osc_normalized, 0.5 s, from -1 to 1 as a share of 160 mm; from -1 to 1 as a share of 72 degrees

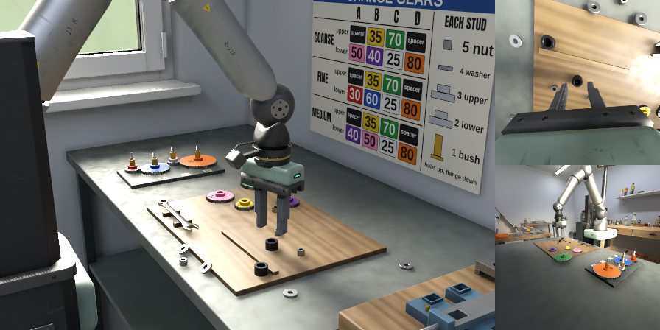R -20 -456 60, 0 0 -100, 95 33 0, 38. Base. Camera -875 54 506, 84 -45 -32, -48 -88 -1

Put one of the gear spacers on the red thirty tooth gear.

[-0.004, -0.002, -0.084, 0.000, 0.000, 0.000, 0.31, 0.000, 0.000, 0.000]
